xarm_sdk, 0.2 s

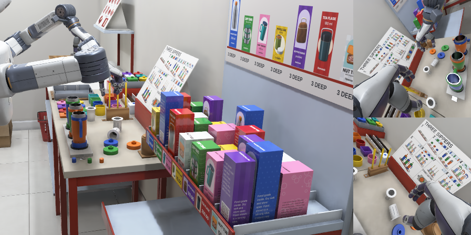R 512 75 1059, -1 7 -100, 92 39 2, 46, tips 15 15 125, 24 77 126, 6 76 126, -10 40 66, -21 39 59. L 433 309 1163, 0 0 -100, -76 65 0, 58, tips 15 -10 125, 24 -83 125, 6 -83 126, -10 -40 66, -21 -39 60. Base. Camera 228 -1577 1471, 32 90 -29, 95 -32 5
right.set_servo_cartesian([512.2, 75.3, 1059.1, 179.1, -3.9, 112.9])
right.set_gripper_position(409)
right.move_thumb(14.9, 15.4, 124.8)
right.move_index(24.1, 76.9, 126.2)
right.move_middle(6.4, 76.3, 125.8)
right.move_ring(-9.7, 39.9, 65.9)
right.move_little(-21.3, 39.2, 59.4)
left.set_servo_cartesian([433.3, 309.5, 1162.9, 179.9, -0.1, -130.3])
left.set_gripper_position(512)
left.move_thumb(15.0, -10.2, 124.6)
left.move_index(24.0, -83.1, 125.4)
left.move_middle(5.7, -83.0, 125.5)
left.move_ring(-9.7, -40.1, 65.6)
left.move_little(-21.4, -39.1, 59.7)
base.move(0.0, 0.0, 0.0)

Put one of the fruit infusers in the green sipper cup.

right.set_servo_cartesian([515.6, 71.8, 1036.2, 179.8, -8.4, 104.3])
right.set_gripper_position(460)
right.move_thumb(15.0, 13.0, 124.7)
right.move_index(23.6, 80.3, 125.9)
right.move_middle(6.4, 79.9, 125.7)
right.move_ring(-9.7, 39.9, 66.0)
right.move_little(-21.1, 39.2, 59.5)
left.set_servo_cartesian([433.4, 309.5, 1162.8, 179.9, -0.1, -130.3])
left.set_gripper_position(510)
left.move_thumb(14.9, -10.4, 124.6)
left.move_index(24.0, -83.0, 125.4)
left.move_middle(5.7, -82.9, 125.5)
left.move_ring(-9.7, -40.2, 65.3)
left.move_little(-20.7, -38.9, 59.2)
